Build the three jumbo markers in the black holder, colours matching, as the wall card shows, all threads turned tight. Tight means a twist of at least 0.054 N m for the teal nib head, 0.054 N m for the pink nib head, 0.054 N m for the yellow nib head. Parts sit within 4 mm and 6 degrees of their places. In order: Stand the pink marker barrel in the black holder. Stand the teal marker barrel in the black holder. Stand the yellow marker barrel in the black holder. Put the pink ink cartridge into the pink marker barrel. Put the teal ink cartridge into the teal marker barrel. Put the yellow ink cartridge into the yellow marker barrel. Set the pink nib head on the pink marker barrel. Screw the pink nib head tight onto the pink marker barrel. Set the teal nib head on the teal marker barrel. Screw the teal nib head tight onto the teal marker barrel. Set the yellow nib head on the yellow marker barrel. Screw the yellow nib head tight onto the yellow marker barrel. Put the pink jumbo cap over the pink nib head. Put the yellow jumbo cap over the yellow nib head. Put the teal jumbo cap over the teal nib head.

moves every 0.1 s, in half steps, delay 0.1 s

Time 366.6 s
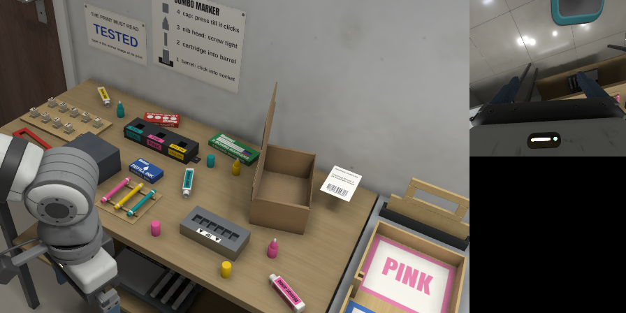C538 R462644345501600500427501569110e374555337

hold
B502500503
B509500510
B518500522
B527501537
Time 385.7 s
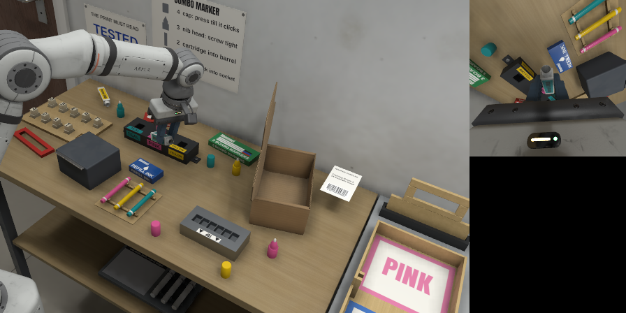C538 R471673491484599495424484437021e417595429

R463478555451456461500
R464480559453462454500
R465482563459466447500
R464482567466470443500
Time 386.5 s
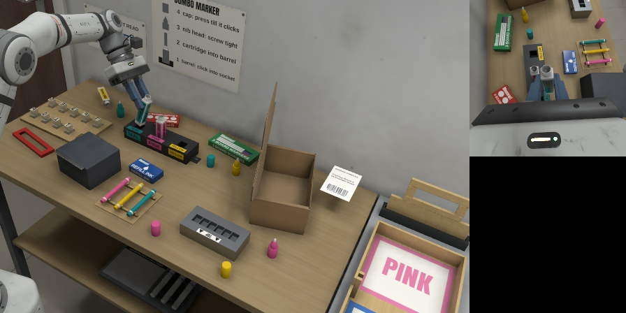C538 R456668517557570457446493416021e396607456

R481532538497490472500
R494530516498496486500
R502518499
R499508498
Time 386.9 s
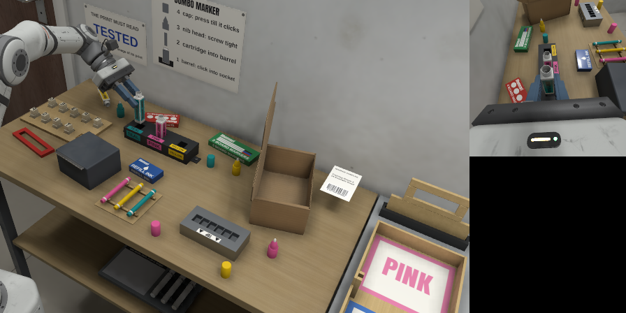C538 R453674524571557459450500413021e393611461

hold
hold
R500502500
R500506500
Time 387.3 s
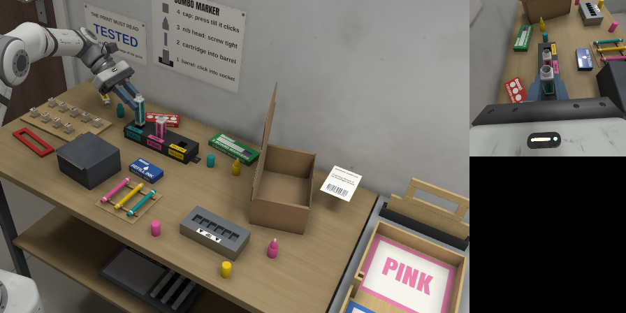C538 R453674524571557459450500413021e393611461

R500512500
R499516498
R499522498
R500528500
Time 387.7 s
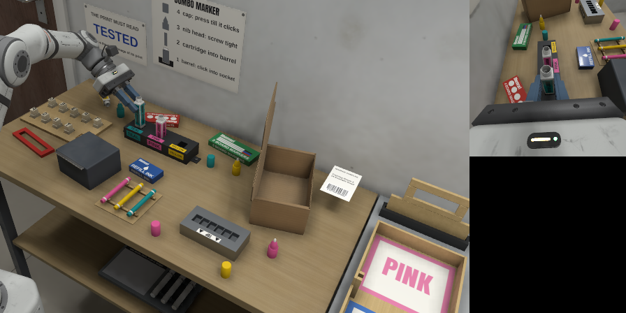C538 R453677524571557459450500413021e393612462

R500532500
R502532499
R502532499501500502500
R502532499503500505500
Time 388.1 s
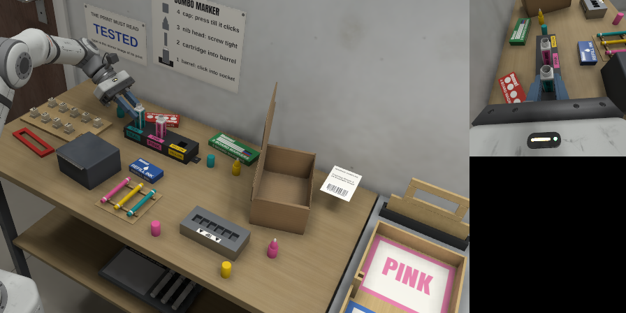C538 R453683524571557459450500413021e394614464

R502526499
R502522499503500505500
hold
hold
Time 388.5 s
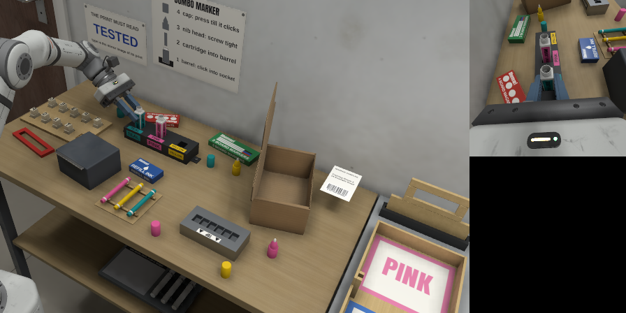C538 R453684524571558460450501413021e394614464

R502512499499500502500
R502502499498500501517
R502500499
R502498499500500500500
hold
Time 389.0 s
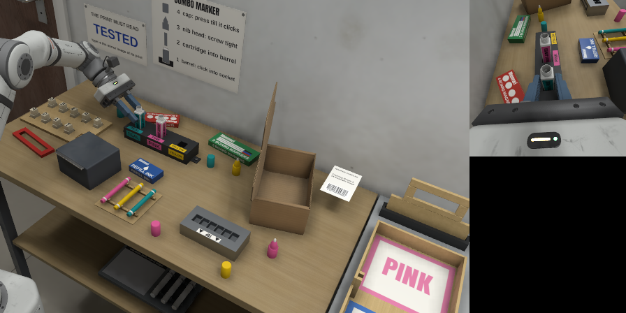C538 R453685524571557459450500413038e394614464

hold
hold
R493490504
R482478511501500502500
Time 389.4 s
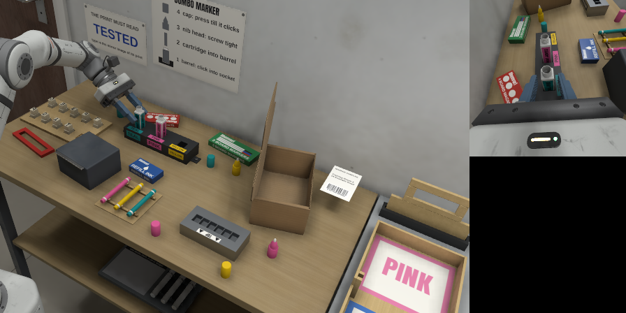C538 R453684524571557459450500413038e393614464

R465468524510504514500
R454468537520508530500
R447478551532514545500
R443492560543518553500
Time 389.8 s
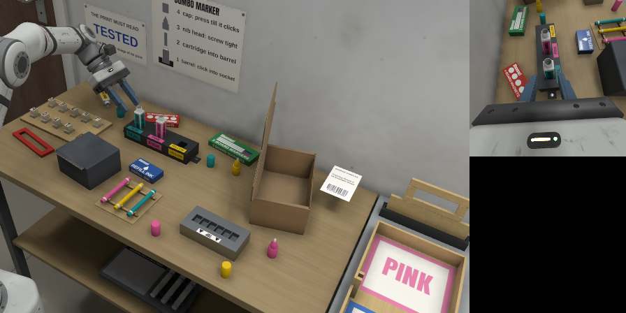C538 R444678531557574464446502416038e393613463

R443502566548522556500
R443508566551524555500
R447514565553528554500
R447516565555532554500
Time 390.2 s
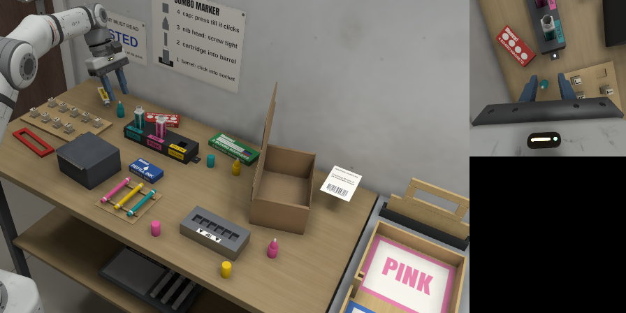C538 R431679546515599493429506430038e397612461

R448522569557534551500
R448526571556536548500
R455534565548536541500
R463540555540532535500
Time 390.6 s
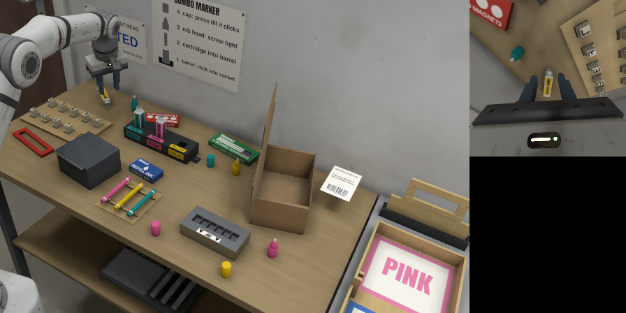C538 R421685560487595529413503451038e400609457

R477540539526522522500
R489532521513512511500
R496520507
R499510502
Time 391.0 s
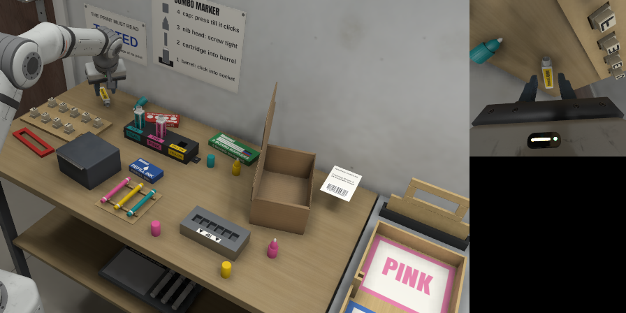C538 R419691565483591538409501458038e401609458

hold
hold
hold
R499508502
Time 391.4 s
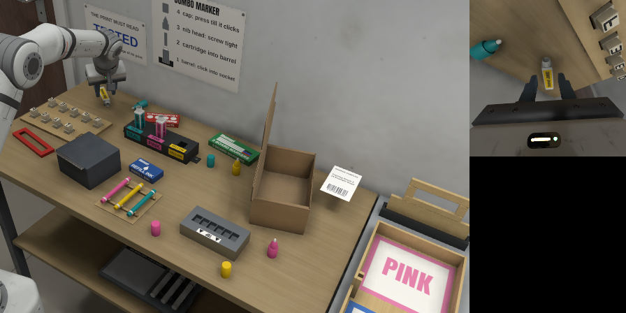C538 R419691565483591538409501458038e401610458

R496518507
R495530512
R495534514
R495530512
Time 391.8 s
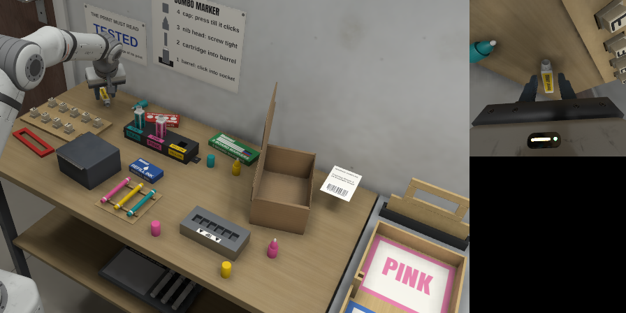C538 R418696567483591538409500458038e401612461

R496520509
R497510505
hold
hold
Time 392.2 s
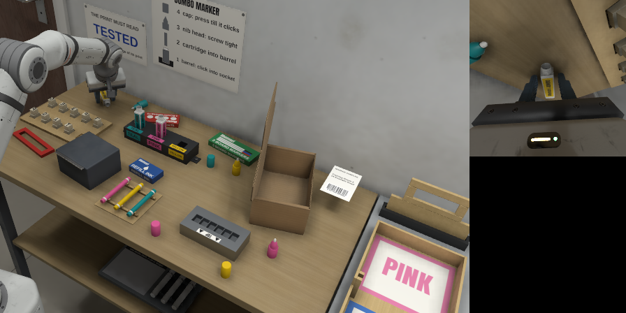C538 R418699568483591538409500458038e401614462

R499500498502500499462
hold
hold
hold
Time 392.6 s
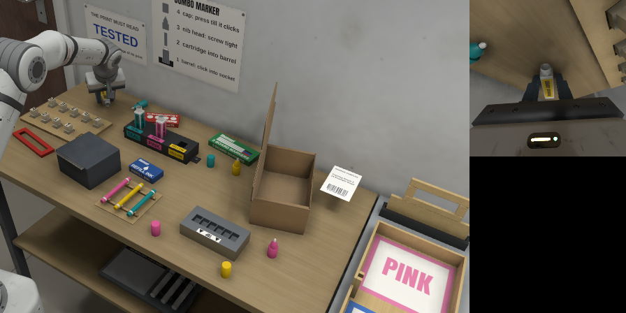C538 R417699568483591539409501458022e401614462

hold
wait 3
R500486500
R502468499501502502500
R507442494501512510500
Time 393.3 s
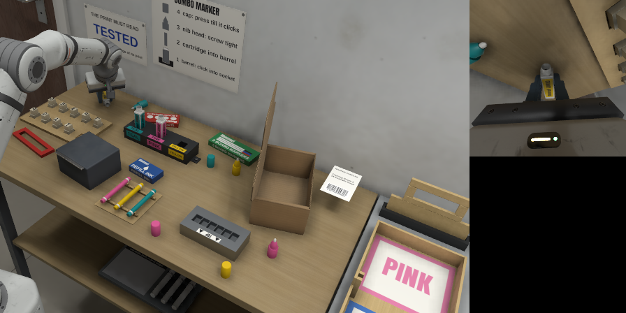C538 R417697568483591539409501458021e401613461

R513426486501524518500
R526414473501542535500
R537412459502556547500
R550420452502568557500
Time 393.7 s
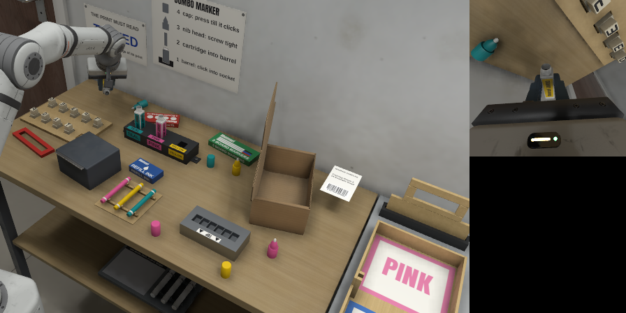C538 R421682564476587544403484479021e404605452

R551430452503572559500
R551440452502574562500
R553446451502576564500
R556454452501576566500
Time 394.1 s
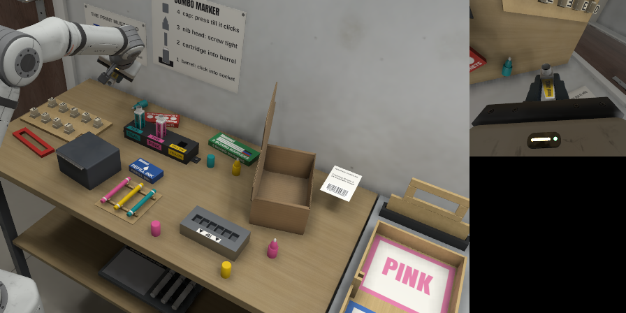C538 R433667553469571563426440531021e407596439

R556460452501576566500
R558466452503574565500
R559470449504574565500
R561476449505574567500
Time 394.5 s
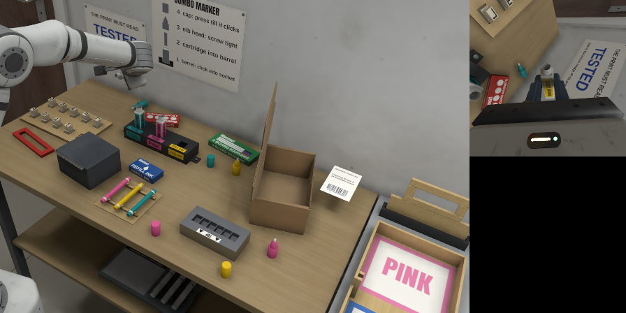C538 R443660544476558578476419553021e407590427

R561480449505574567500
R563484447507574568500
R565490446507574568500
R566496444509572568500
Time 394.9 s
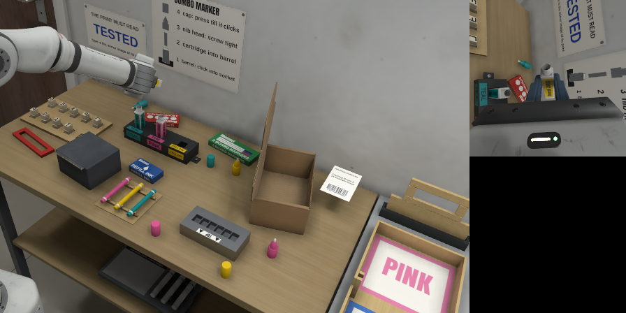C538 R456657533495546589544421543021e405586418

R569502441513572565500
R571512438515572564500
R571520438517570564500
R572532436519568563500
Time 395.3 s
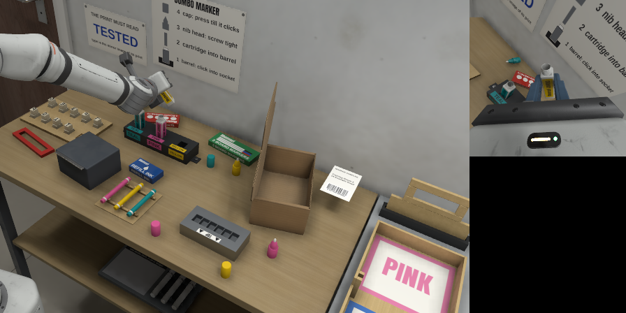C538 R470658520521541589588452502021e403583412

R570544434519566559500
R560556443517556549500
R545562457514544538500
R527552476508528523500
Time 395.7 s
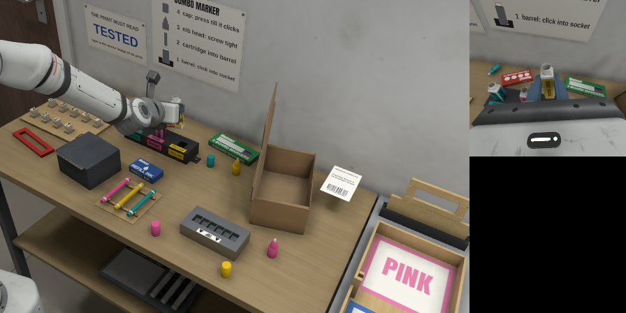C538 R483668508541541581591491459021e406584413

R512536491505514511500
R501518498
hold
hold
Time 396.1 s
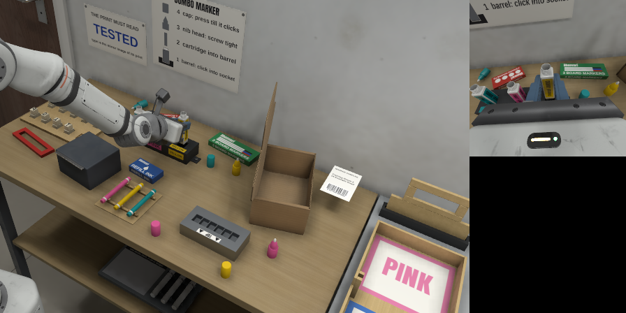C538 R485675506545542578587500450021e408586415

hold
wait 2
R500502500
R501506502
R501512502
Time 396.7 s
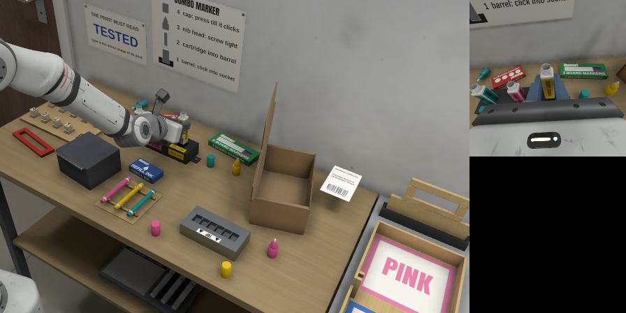C538 R485675506545542579587499450021e409586415

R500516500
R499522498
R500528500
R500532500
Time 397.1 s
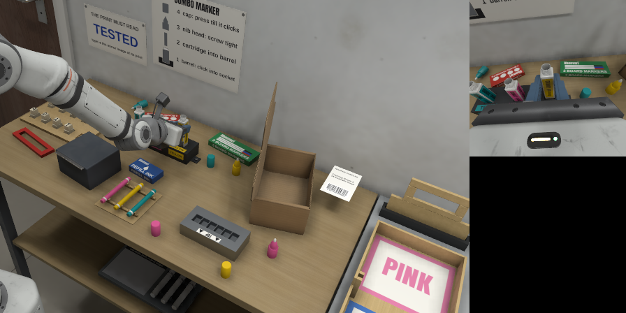C538 R485678506545542579587499450021e411587417

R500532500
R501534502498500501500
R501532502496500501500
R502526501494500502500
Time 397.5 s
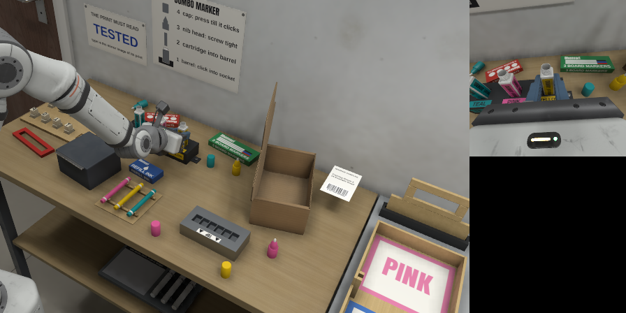C538 R485684506545542578587499450021e414589419

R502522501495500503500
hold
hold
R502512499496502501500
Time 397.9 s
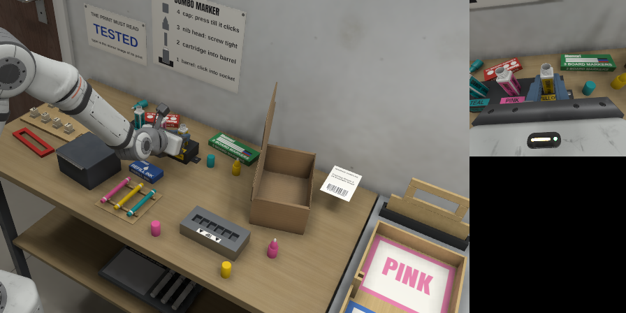C538 R485684506545542579587499450021e414589420

R502502499500502500517
R502500499
hold
hold
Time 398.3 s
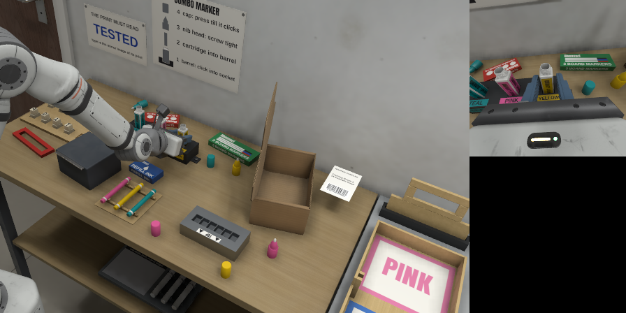C538 R486685506546542578586499450038e414589419

R498498501
hold
hold
hold
R496492491
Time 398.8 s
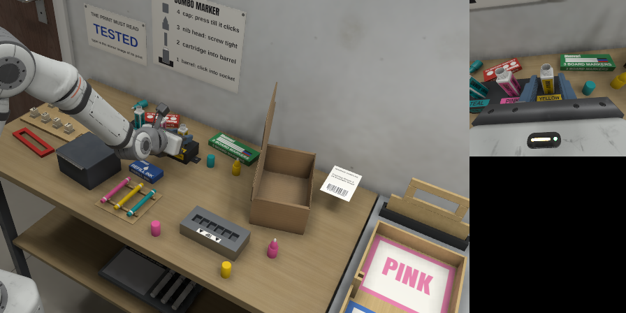C538 R485684506546542578586499450038e413589419

R489484482499496498500
R477476467493484489500
R465474453486470477490
R452480444476452463500
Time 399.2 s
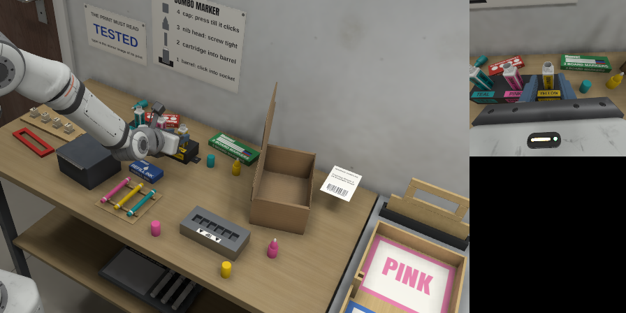C538 R481680500541543581591490459037e409586413

R443490440470438454500
R444500442466430447500
R444504444465428445500
R449506445466426443500
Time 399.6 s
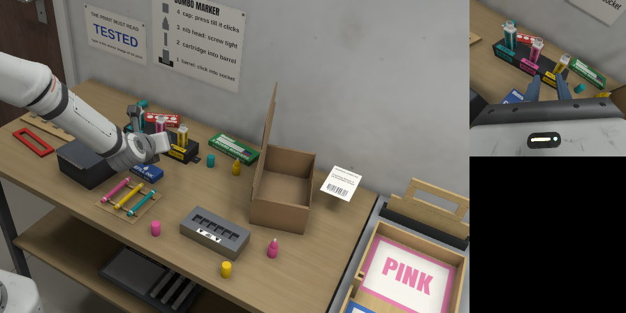C538 R468679487517553583585449516028e404582404

R451506447466426443500
R453506448466424443500
R453506448466424443500
R455508448467424445500
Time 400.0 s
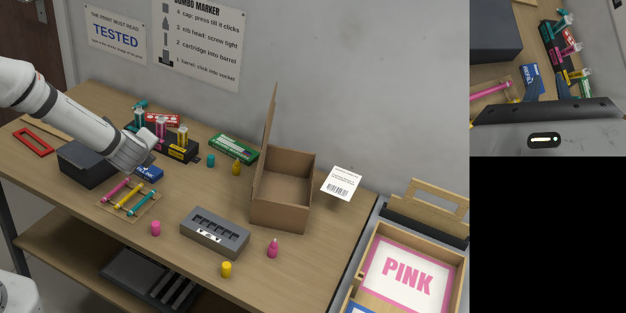C538 R460680477501567574545433559028e398580399

R457508445465424445500
R459508445465424445500
R461506444465424445500
R460506442466424447500
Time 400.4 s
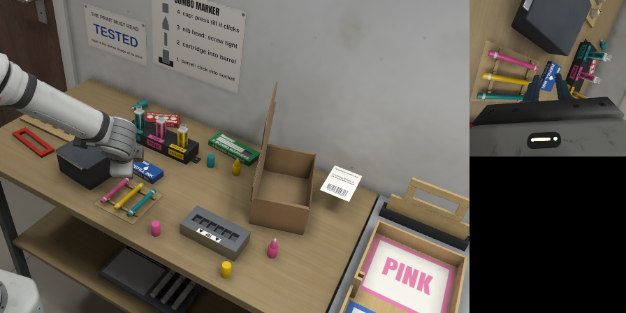C538 R451682466496584554481446582028e389578394

R459506438466424449500
R456508435465426451500
R456510435465430453500
R463516444471442460500
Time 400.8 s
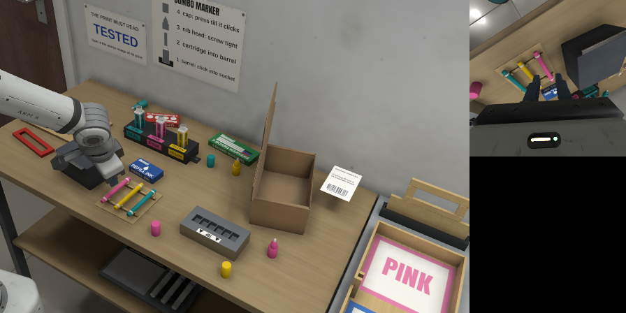C538 R443683453505595532427482566028e377578386

R472524456478456471500
R486528477485474483500
R497526495492488494500
R501516502
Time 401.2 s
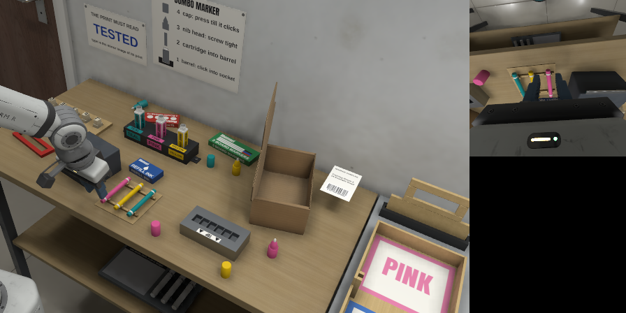C538 R439689448513596523413500549028e374578384

hold
hold
R500500500
R501502502
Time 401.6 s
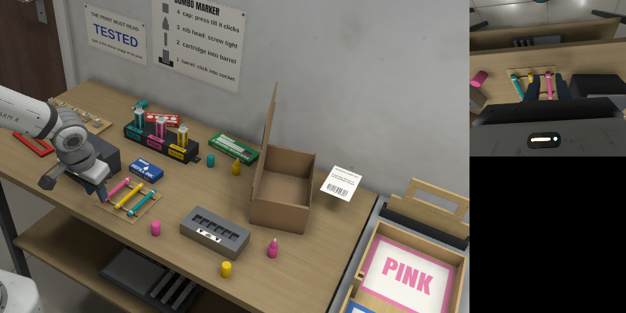C538 R439689448513596523413500549028e375578384

R501510502
R503520505
R504532507
R504536509499502498500
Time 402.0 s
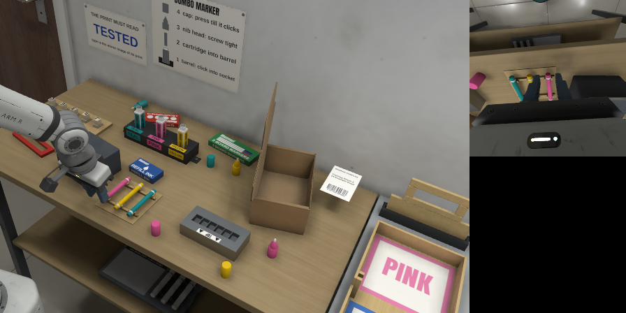C538 R439693449513597523413500550028e378577387

R504532507
R503522505
R501512502
hold
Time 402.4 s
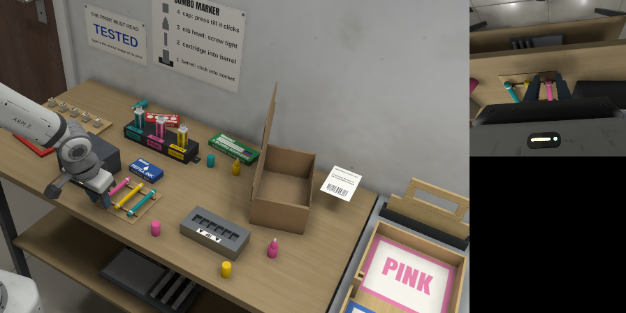C538 R440698450514596522414501550028e382578391

R500500500
R500500500500500500472
hold
hold
hold
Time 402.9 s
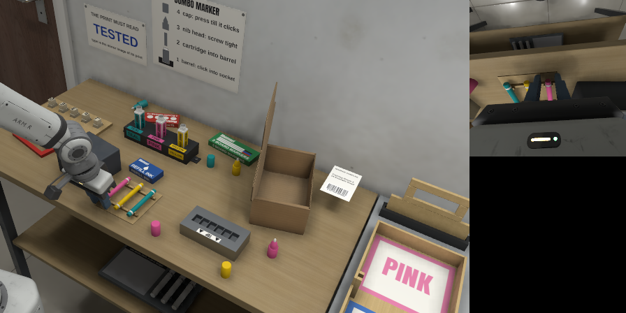C538 R440698450514596522414501550016e382578391

hold
hold
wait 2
R500486500
R501472502501500502500
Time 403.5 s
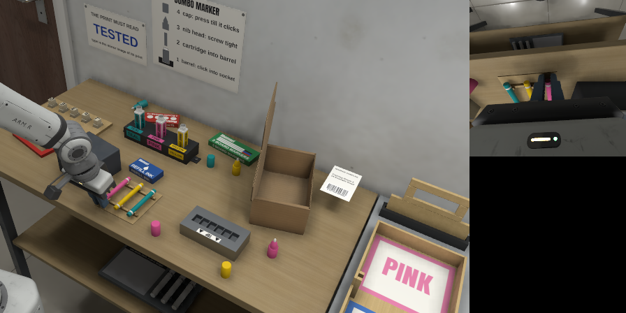C538 R440697450514596522414501550010e382578390

R504452507503508505500
R509440518507520511500
R517436541514542521500
R524436562519560532500
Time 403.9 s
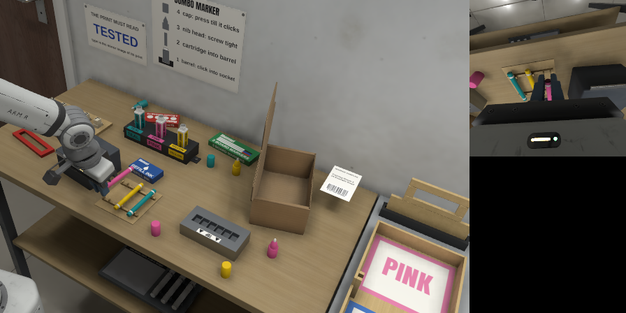C538 R442685455509596527426488567010e378577387

R529442573523572542500
R530446575526578545500
R529450573527580549500
R529452571528578553500
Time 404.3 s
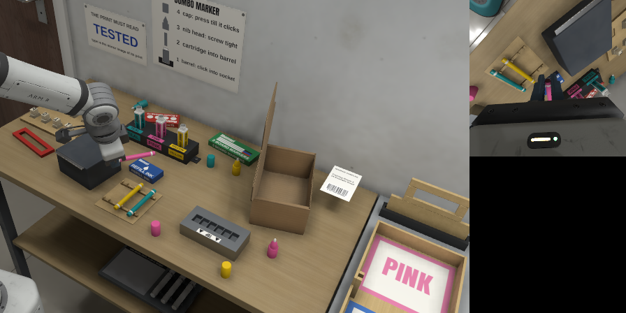C538 R448674470497590543480457588010e385578393

R526452570529574555500
R526452570529572556500
R526452570532570558500
R528452569533568562500
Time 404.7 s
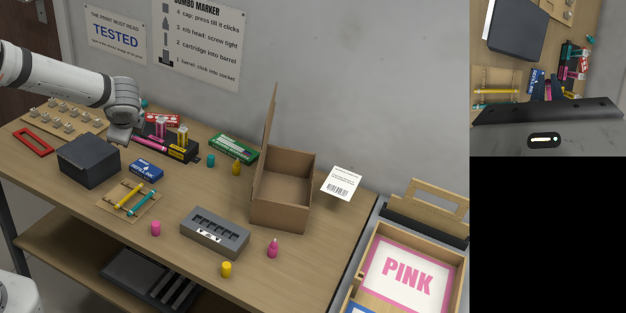C538 R453665483490578562536445575010e391579397

R530450567533562564500
R532448568534558566500
R533446572536554565500
R534446574536550565500
